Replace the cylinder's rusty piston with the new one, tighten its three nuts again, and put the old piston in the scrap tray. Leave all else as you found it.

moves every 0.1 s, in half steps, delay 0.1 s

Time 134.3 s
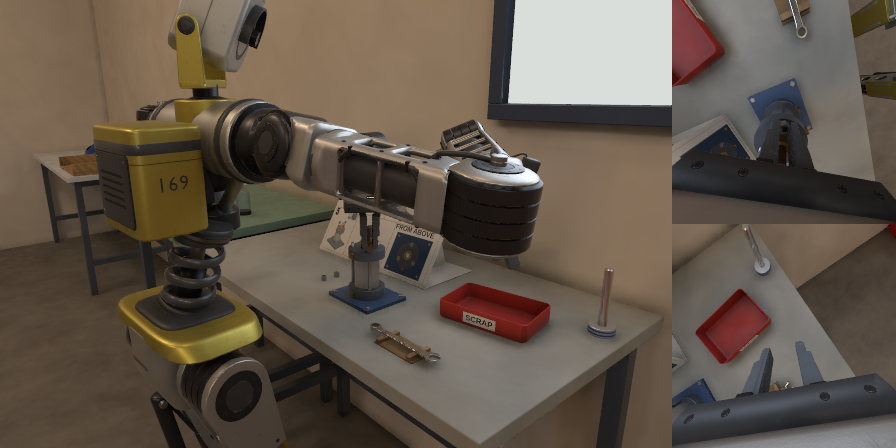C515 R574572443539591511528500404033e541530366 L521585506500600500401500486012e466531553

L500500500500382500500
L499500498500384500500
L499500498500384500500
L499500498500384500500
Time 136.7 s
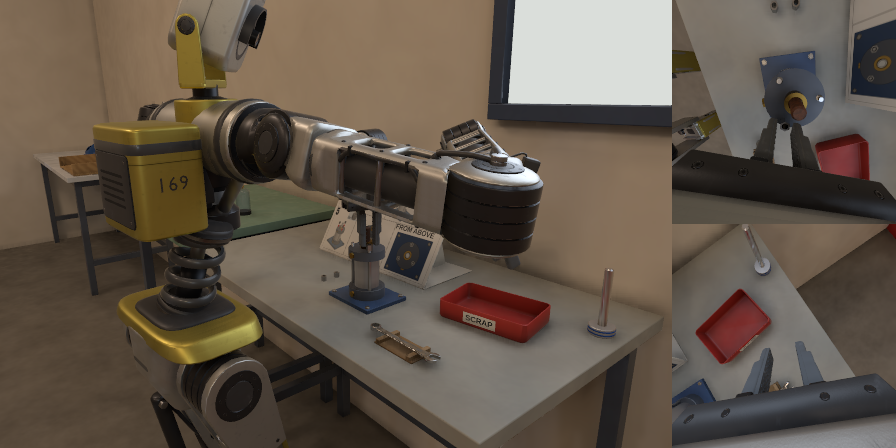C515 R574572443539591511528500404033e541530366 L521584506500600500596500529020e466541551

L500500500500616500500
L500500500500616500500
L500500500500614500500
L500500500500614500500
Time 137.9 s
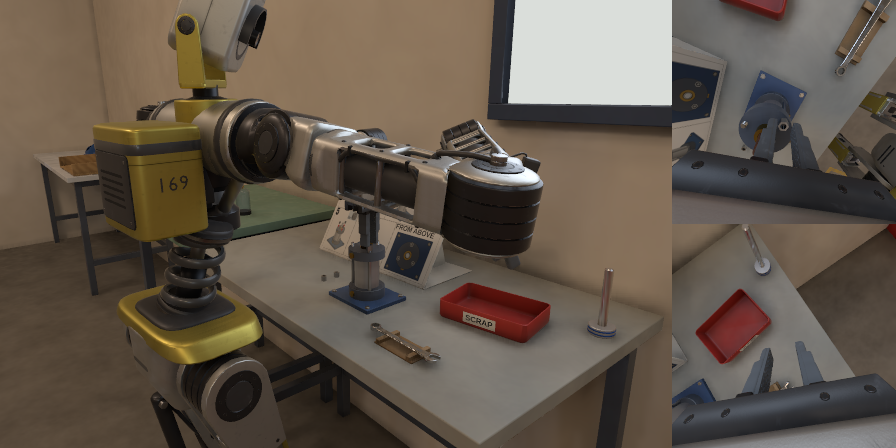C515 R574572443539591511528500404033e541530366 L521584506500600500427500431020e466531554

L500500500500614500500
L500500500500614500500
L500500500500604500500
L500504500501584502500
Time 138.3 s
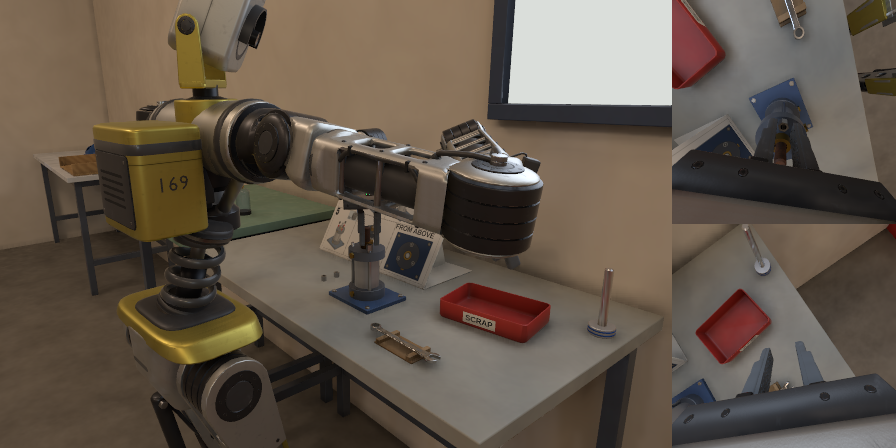C515 R574572443539591511528500404033e541530366 L521584506501600500401501511020e466529554

L500508500501554502500
L500508500500524500500
L500506500
L500504500
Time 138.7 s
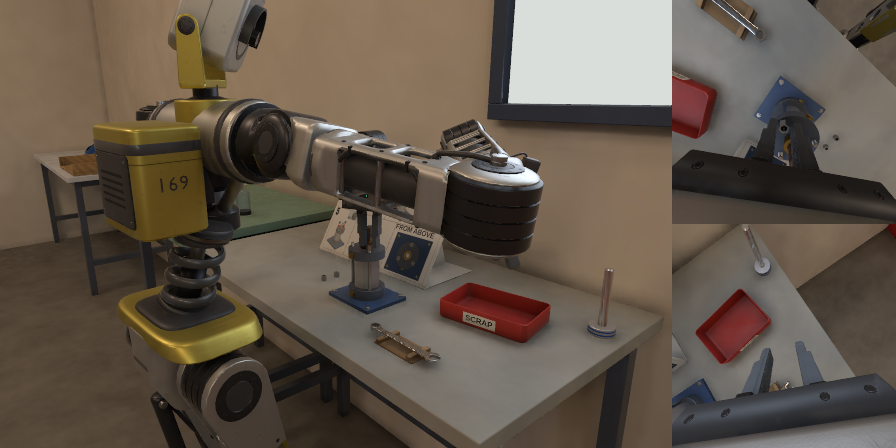C515 R574572443539591511528500404033e541530366 L521585506500600500414500551020e467528554

hold
hold
hold
L500500500500500500480
hold
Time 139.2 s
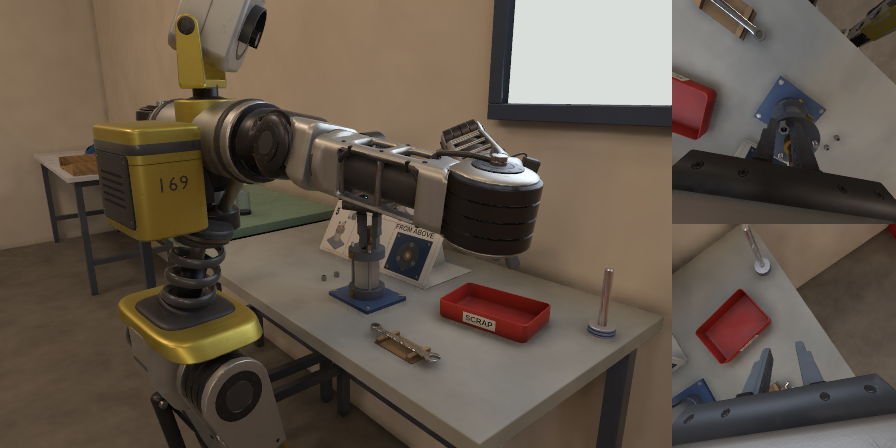C515 R574572443539591511528500404033e541530366 L521585506500600500414500551020e466529554

hold
hold
L500500500500472500500
L500500500500426500500e499514498
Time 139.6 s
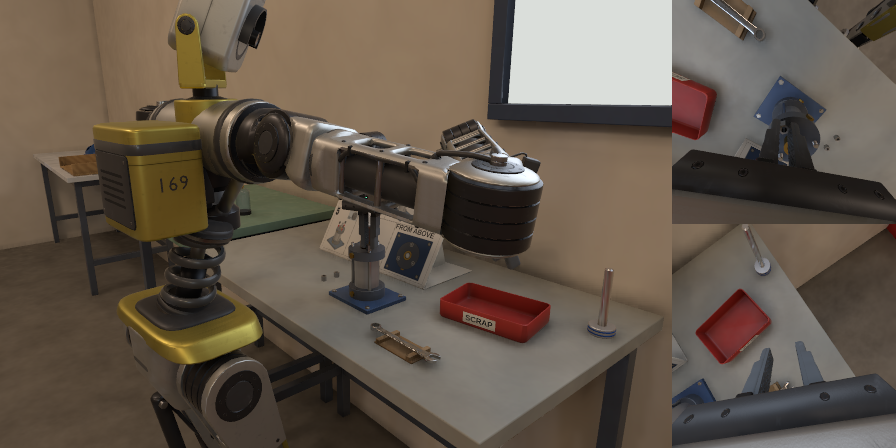C515 R574572443539591511528500404033e541530366 L521585506500600500414500551012e466529554

L500500500500394500500
L500500500500382500500
L500500500500380500500
L500500500500382500500
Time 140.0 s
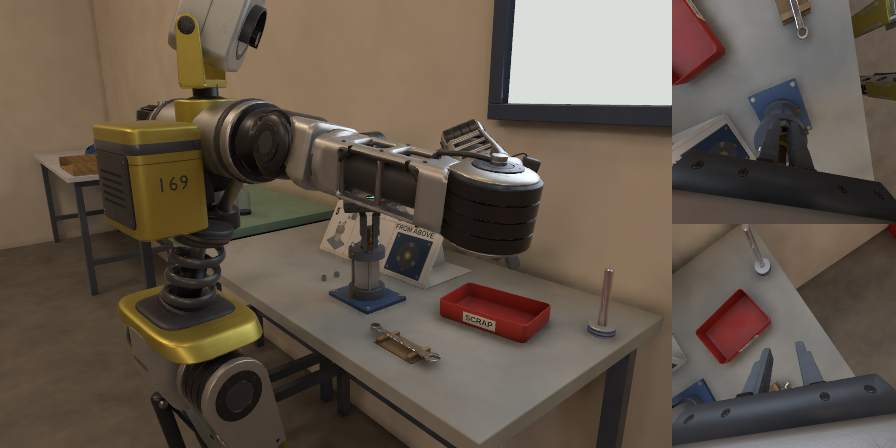C515 R574572443539591511528500404033e541529366 L521585506500600500400500496012e466531553

L500500500500382500500
L500500500500382500500
L498500501500382500500
L497500499500380500500
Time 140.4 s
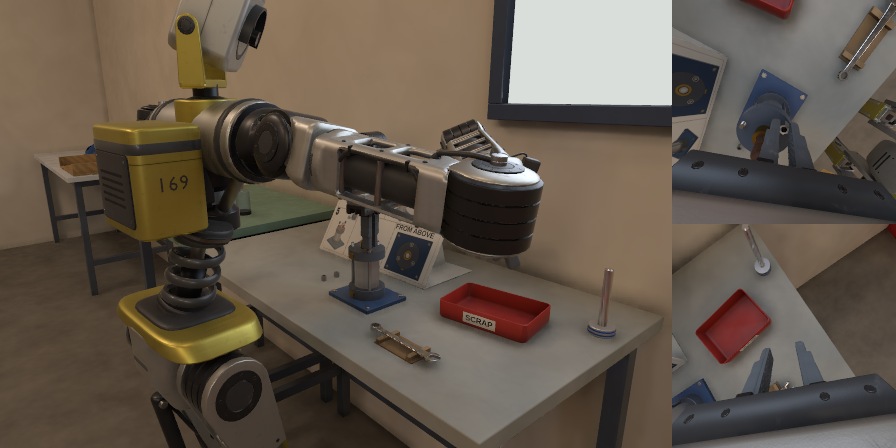C515 R574572443539591511528500404033e541529366 L521585506500600500449500414012e466534553

L497500499500380500500
L499500498500382500500
L499500498500382500500
L499500498500382500500e499522494
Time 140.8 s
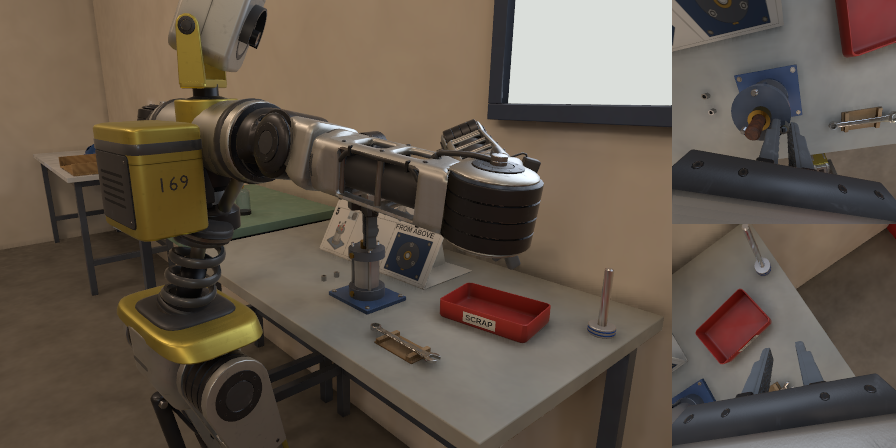C515 R574572443539591511528500404033e541529366 L521585506500600500535500406012e466536553

L499500498500382500500
L499500498498382501500
L499500498498380501500e501504497
L499500498500380500500
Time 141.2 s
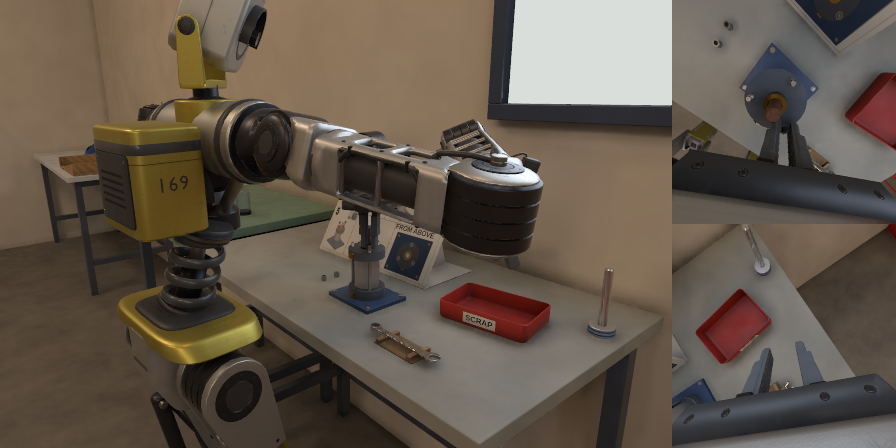C515 R574572443539591511528500404033e541530366 L521585506500600500595500468012e465541551

L499500498500392500500e501504497
L499500498500414500500
L499498498500442500500
L499496498500474500500
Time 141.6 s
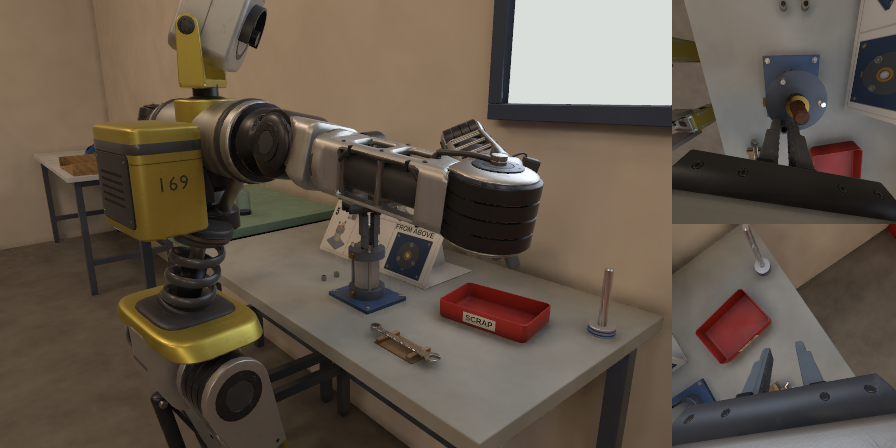C515 R574572443539591511528500404033e541529366 L521585506500600500592500539012e465541551

L501494497
hold
hold
hold
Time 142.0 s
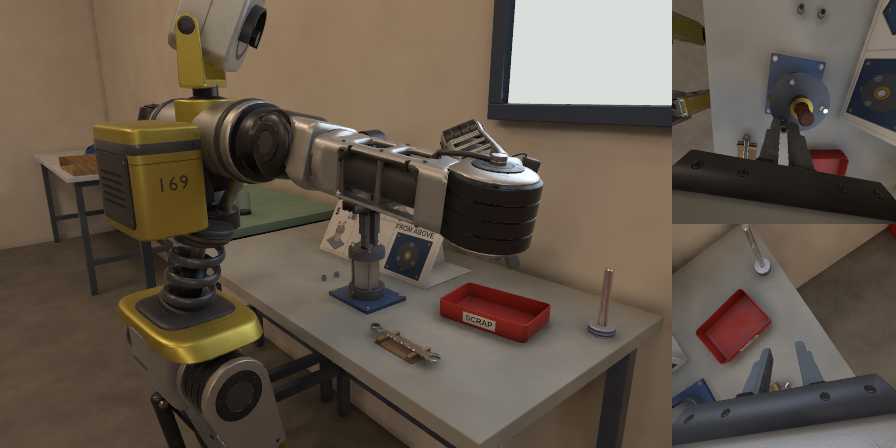C515 R574572443539591511528500404033e541529366 L521584506500600501584500555012e466541551

L500494500
L500486500498504501500
L497474504500514500500
L492468511500528500500
L479466525500546500500e482464530
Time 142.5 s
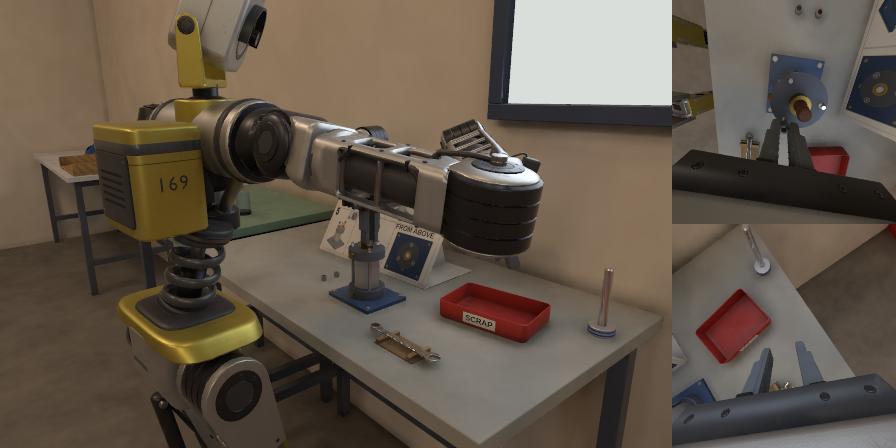C515 R574572443539591511528500404033e541529366 L521581506500600500586500551012e466540551

L464470539500562500500e463454546
L450484556500574500500
L438502571501580502500
L436522568499586503500
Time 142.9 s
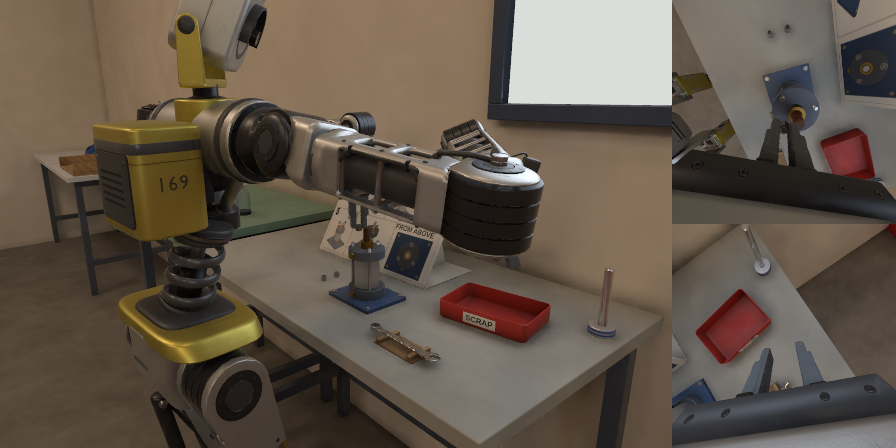C515 R574572443539591511528500404033e541529366 L513575514501600500600499509012e458533560

L439538557501588502500
L445558547500586500500
L451574539500586500500
L454586533500588500500
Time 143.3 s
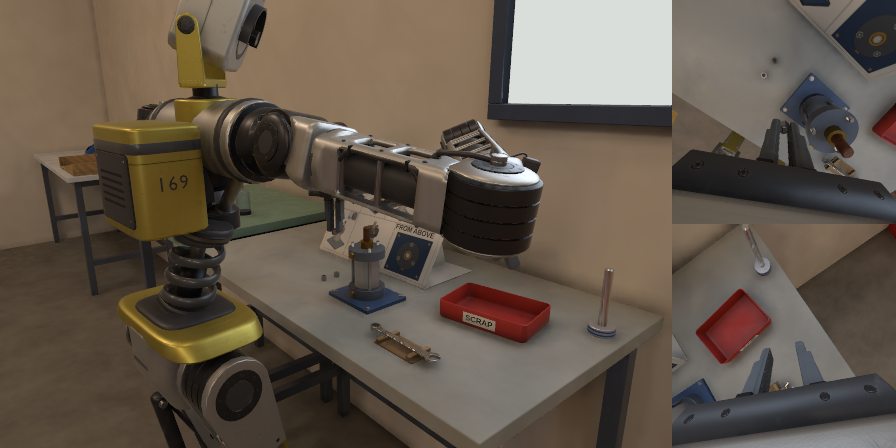C515 R574572443539591511528500404033e541530366 L500583527500600500585500448012e442535568

L457590530500586500500
L458588527500580500500
L463582524500574500500
L472570519500558500500
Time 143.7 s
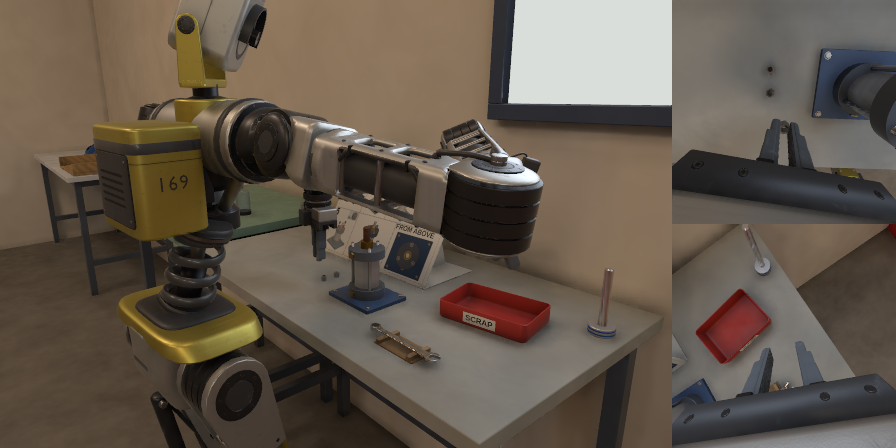C515 R574572443539591511528500404033e541529366 L491602534500600500538500407012e429541571

L480556513500540500500
L490540507500522500500
L495528503
L500516500
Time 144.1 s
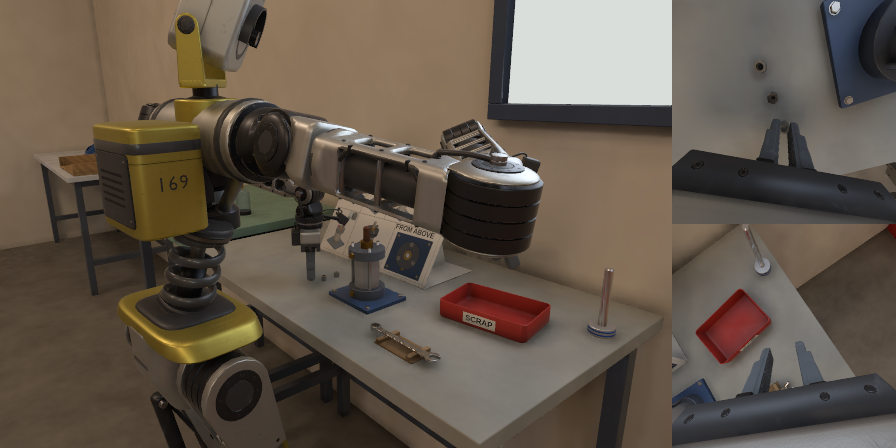C515 R574572443539591511528500404033e541529366 L486615537499600500506500400012e425544570

L500510500
hold
L500504500
L500504500500500500500
hold
L500500500
hold
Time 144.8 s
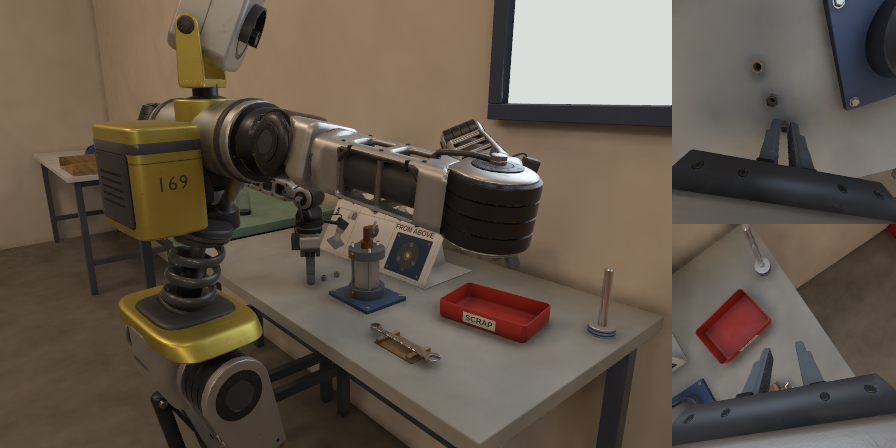C515 R574572443539591511528500404033e541529366 L486617537500600500506500400012e425545570

hold
hold
L500500500500500500510
L500500500500500500508
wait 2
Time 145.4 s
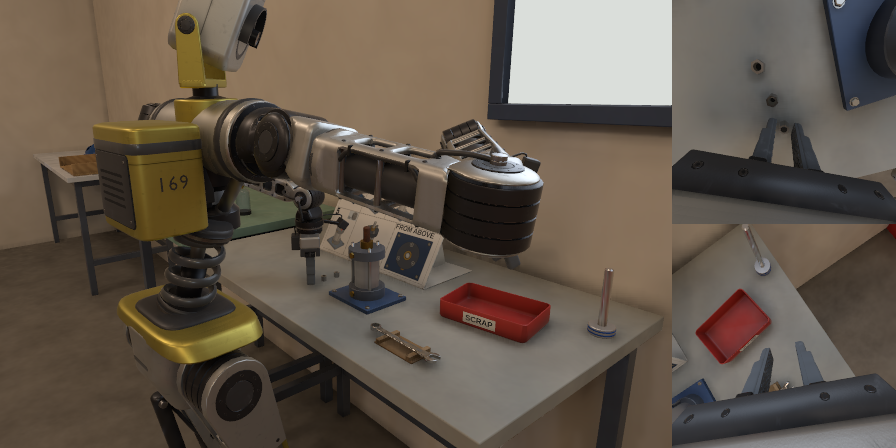C515 R574572443539591511528500404033e541529366 L486617537500600500506500400022e425545570

hold
L500496500
L500490500
L502472499501500497500
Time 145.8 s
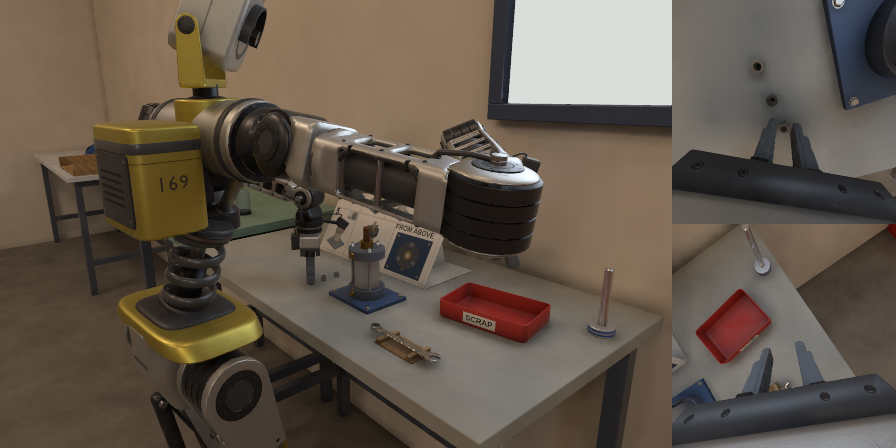C515 R574572443539591511528500404033e541529366 L486617537500600500506500400020e425545570

L505456497501500497540
L511436494500498496540
L517422489500498491540
L523410483502498487540
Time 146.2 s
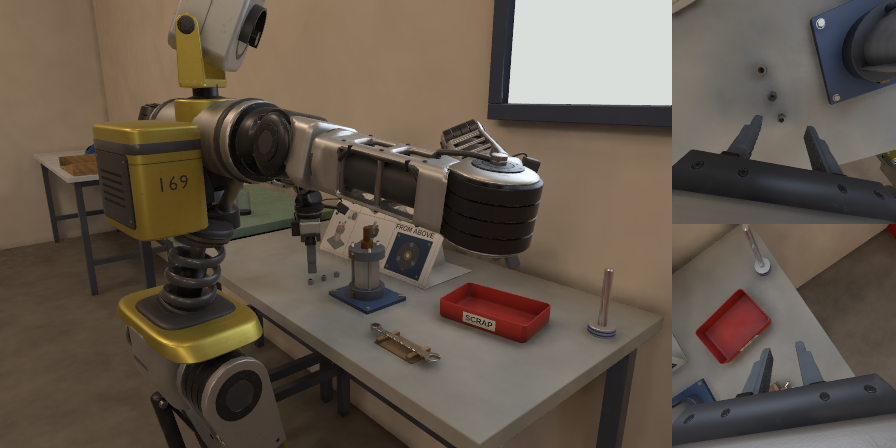C515 R574572443539591511528500404033e541529366 L488606536503600500507500400068e424541571

L527404479503496485535
L533404476502496483500
L536408474501496484500
L542422469501496484500e541468496
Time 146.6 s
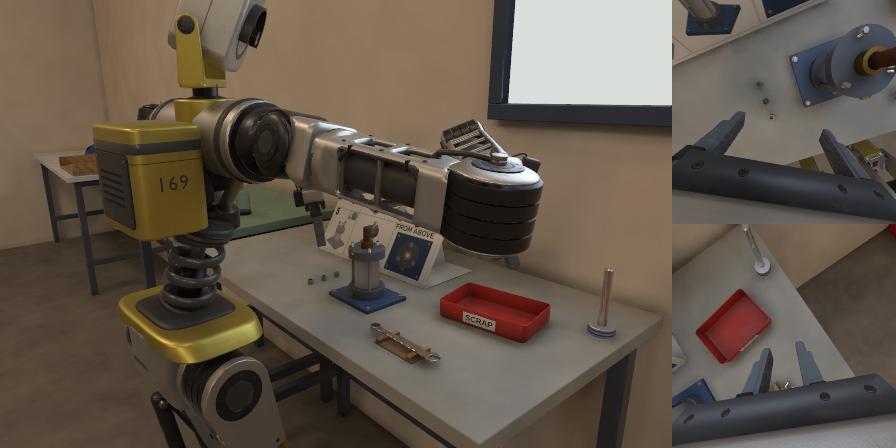C515 R574572443539591511528500404033e541529366 L494585531515599502509501400104e427534573

L551440460501496481500e550474492
L559466449501496481500
L565488443501496484500
L562514450501498488500
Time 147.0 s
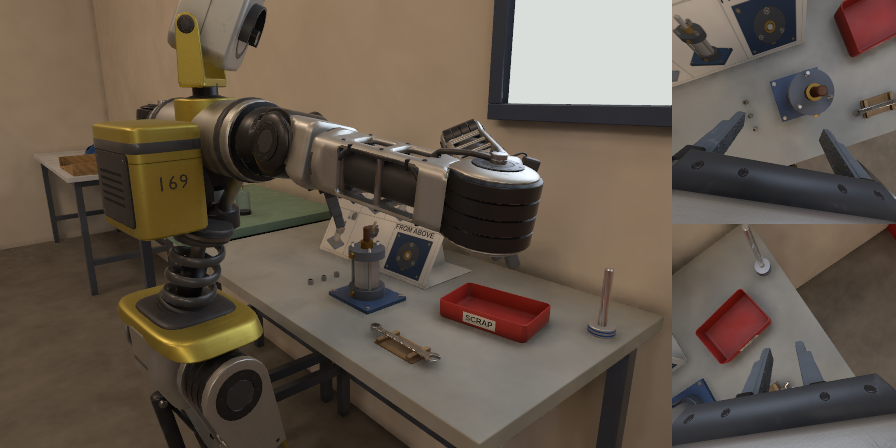C515 R574572443539591511528500404033e541529366 L505574522528596504512501401104e438530571

L554532460502498490500
L542548478501498493500
L534556491
L524558499499500498500
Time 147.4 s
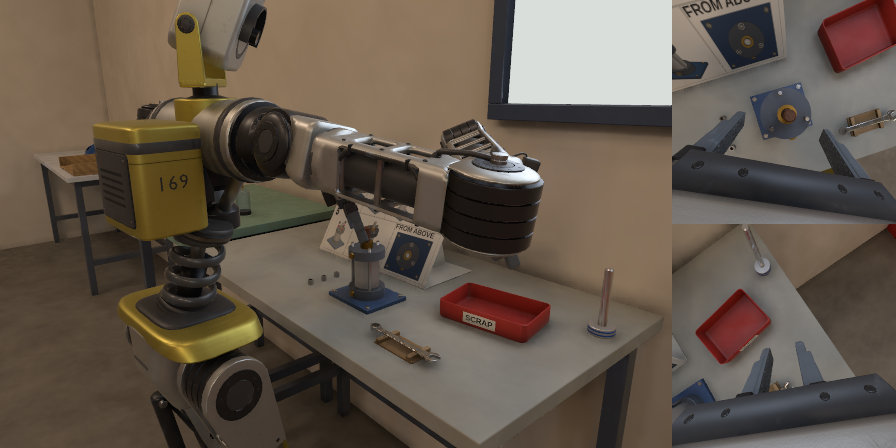C515 R574572443539591511528500404033e541529366 L516582514533594505514500401104e449534565

L519552501
L514542501
L510530502
L506520503
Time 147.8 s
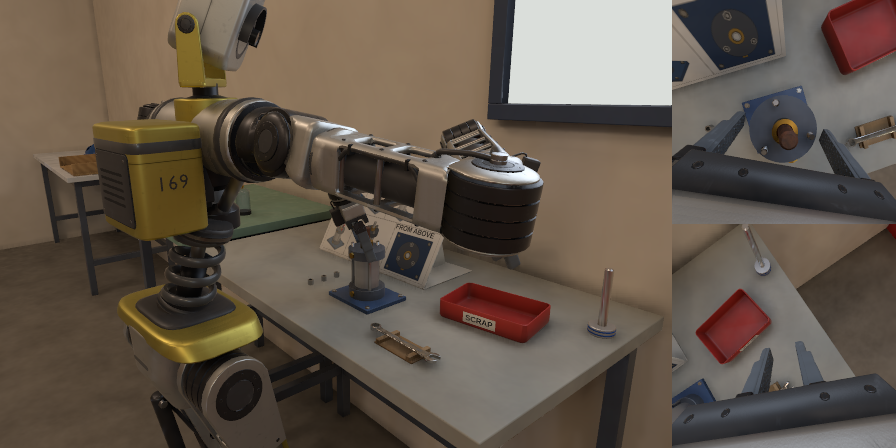C515 R574572443539591511528500404033e541529366 L520591514534594505514500401104e450540563

L504512500
L502506499
hold
hold
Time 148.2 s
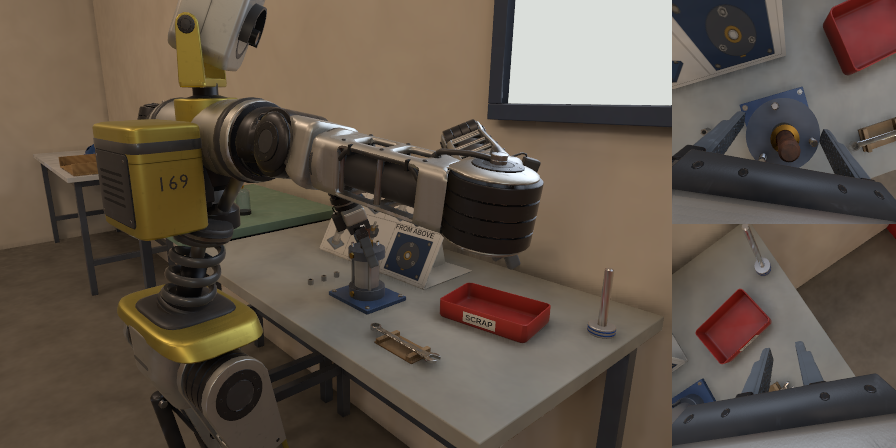C515 R574572443539591511528500404033e541529366 L521594515534594505514500401104e451541562

L501500502500500500460
L501500502500500500460
L500500500500500500460
L500500500500500500490
L500500500500500500490
L500500500500500500490
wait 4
L500496500
L500490500
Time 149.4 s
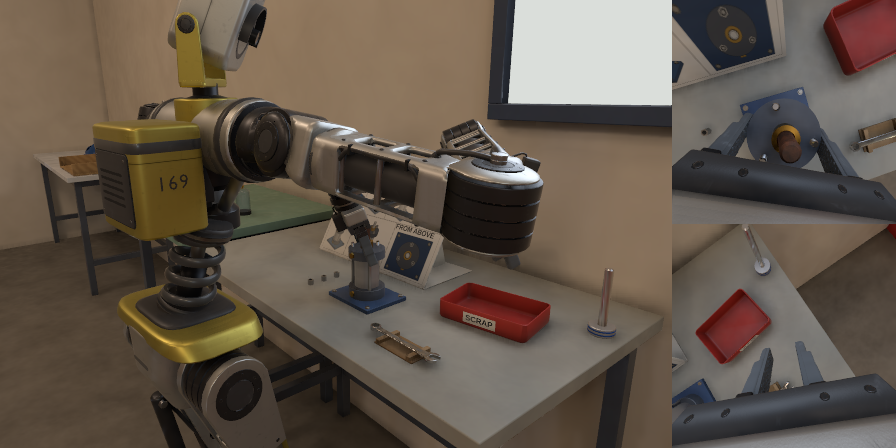C515 R574572443539591511528500404033e541529366 L521594515534594505514500401083e451541562

L500480500
L499470498
L499456498
L500446500
